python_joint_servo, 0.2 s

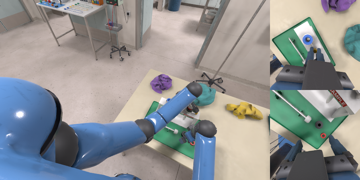R joints -15 4 108 0 -101 -36, 480 -111 117, 19 5 -98, 76 -64 11, 94. L joints -25 37 67 -16 -99 72, 631 23 167, 19 22 -96, 76 -65 1, 13. Torso joints 795. Base. Camera 95 36 867, 57 30 -77, 47 -88 0
right.servo_j([-0.253, 0.073, 1.882, 0.003, -1.761, -0.624])
right.gripper.move(0.094)
left.servo_j([-0.443, 0.641, 1.168, -0.285, -1.720, 1.258])
left.gripper.move(0.013)
torso.move(0.795)
base.move(0.000, 0.000, 0.000)

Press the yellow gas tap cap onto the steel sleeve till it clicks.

right.servo_j([-0.254, 0.072, 1.888, 0.003, -1.765, -0.623])
left.servo_j([-0.440, 0.641, 1.183, -0.276, -1.740, 1.251])
left.gripper.move(0.000)
